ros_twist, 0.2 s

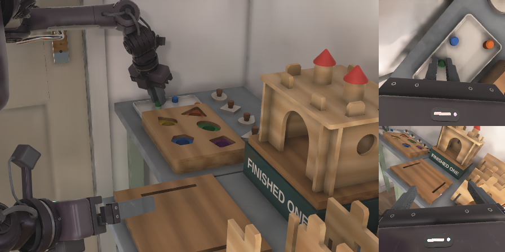R 391 -86 188, 44 85 -30, 85 -29 43, 110. L 233 686 25, 14 37 -92, 94 -33 0, 17. Base. Camera 631 -692 629, -20 88 -43, 97 22 1

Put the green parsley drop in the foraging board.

right_twist: {linear: {x: 0.000, y: 0.000, z: 0.000}, angular: {x: 0.00, y: 0.00, z: 0.00}}
right_gripper: {position: 0.110}
left_twist: {linear: {x: 0.003, y: -0.004, z: 0.056}, angular: {x: 0.00, y: 0.00, z: 0.00}}
left_gripper: {position: 0.015}
cmd_vel: {linear: {x: 0.000, y: 0.000}, angular: {z: 0.00}}
